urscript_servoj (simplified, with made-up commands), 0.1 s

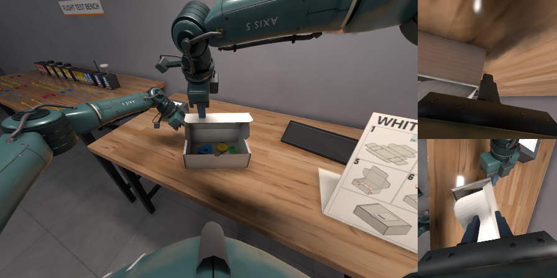R joints 129 6 -111 87 -73 73 -15, 497 30 1013, 41 -2 -91, 91 1 41, 35. L joints 87 26 -96 57 -52 61 -65, 618 82 840, 7 -64 -77, 99 11 1, 0. Torso joints 277. Base. Head 1 40. Camera 114 2 1214, 76 2 -64, 2 -100 0
right: servoj([2.2587, 0.0977, -1.9345, 1.5136, -1.2808, 1.2779, -0.2552])
right: rq_move(175)
left: servoj([1.5255, 0.4583, -1.6768, 0.9917, -0.9120, 1.0682, -1.1356])
left: rq_move(255)
set_torso([0.277])
set_base([0.000, 0.000, 0.0000])
set_head([0.0216, 0.7001])

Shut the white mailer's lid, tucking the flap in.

right: servoj([2.2580, 0.0979, -1.9356, 1.5140, -1.2822, 1.2760, -0.2545])
left: servoj([1.5295, 0.4832, -1.6855, 1.0536, -0.9239, 1.0396, -1.1026])
set_base([0.000, 0.000, 0.0001])
set_head([0.0205, 0.6995])
